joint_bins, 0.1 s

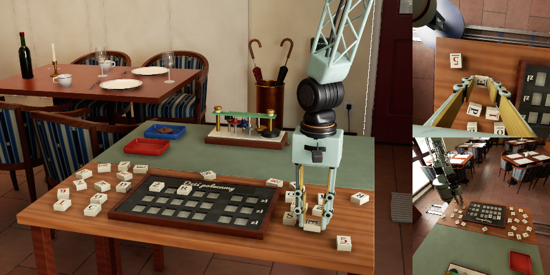R joints 42 31 130 1 18 49, 454 -375 40, 0 1 -100, 100 -4 0, 43. Torso joints 11. Base. Camera 351 854 690, 29 -90 -33, -95 -30 -2

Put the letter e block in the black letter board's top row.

127 125 125 128 134 124 49 128 128 128 128
